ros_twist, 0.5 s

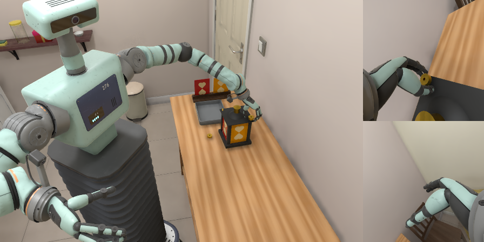R 447 -340 582, 61 74 -27, 77 -63 1, 81, tips 13 -10 103, 18 89 104, 3 90 105. L 463 528 177, -1 0 -100, -100 -6 1, 34, tips 13 -16 104, 20 -62 105, 5 -63 106. Base. Camera 709 -501 1008, -41 65 -63, 87 49 -6

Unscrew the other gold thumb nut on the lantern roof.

right_twist: {linear: {x: 0.000, y: 0.000, z: 0.000}, angular: {x: 0.00, y: 0.00, z: 0.00}}
right_gripper: {position: 0.081}
right_thumb: {thumb_x: 0.000, thumb_y: 0.000, thumb_z: 0.000}
right_index: {index_x: 0.000, index_y: 0.000, index_z: 0.000}
right_middle: {middle_x: 0.000, middle_y: 0.000, middle_z: 0.000}
left_twist: {linear: {x: 0.002, y: 0.003, z: -0.001}, angular: {x: -0.01, y: 0.00, z: -1.48}}
left_gripper: {position: 0.034}
left_thumb: {thumb_x: 0.000, thumb_y: 0.000, thumb_z: 0.000}
left_index: {index_x: 0.000, index_y: 0.000, index_z: 0.000}
left_middle: {middle_x: 0.000, middle_y: 0.000, middle_z: 0.000}
cmd_vel: {linear: {x: 0.000, y: 0.000}, angular: {z: 0.000}}
